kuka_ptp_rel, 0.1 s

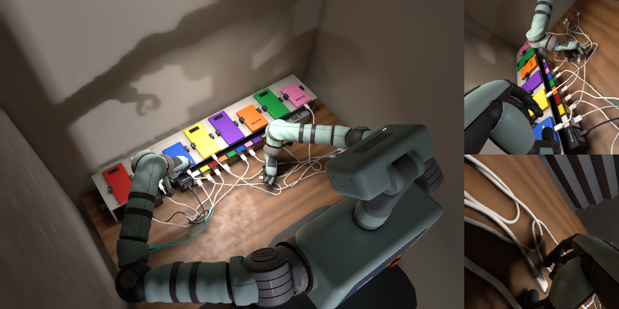R joints 45 29 -54 69 121 -93 -93, 417 -84 800, 15 24 -96, -85 53 0, 23, tips 13 15 91, 13 63 91, 5 37 62. L joints 48 67 -38 103 120 -77 -17, 473 228 1043, 9 2 -100, -26 97 0, 9, tips 15 -24 90, 14 -55 92, 5 -36 62. Torso joints 316. Base. Camera -86 447 2074, 44 -32 -84, -56 -83 2

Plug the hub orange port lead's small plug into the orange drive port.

R: PTP_REL {A1 0.08, A2 0.36, A3 -0.01, A4 0.77, A5 0.18, A6 -0.10, A7 0.57}
R: GRIP(24.7)
L: GRIP(9.2)
